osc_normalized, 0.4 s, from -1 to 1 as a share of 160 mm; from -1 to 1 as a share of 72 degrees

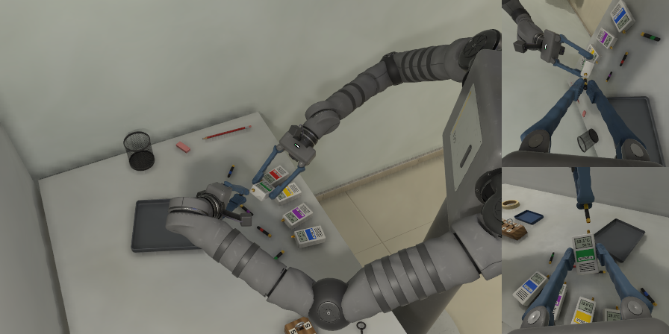R 532 -7 136, 50 76 -42, 87 -46 19, 44. L 582 79 200, -27 -75 -60, 23 56 -80, 6. Camera 407 789 1170, 13 -63 -76, -98 -20 0

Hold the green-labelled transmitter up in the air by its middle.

[0.000, 0.000, 0.000, 0.000, 0.000, 0.000, 0.43, -0.026, -0.029, -0.039, -0.007, -0.001, 0.000, 1.00]
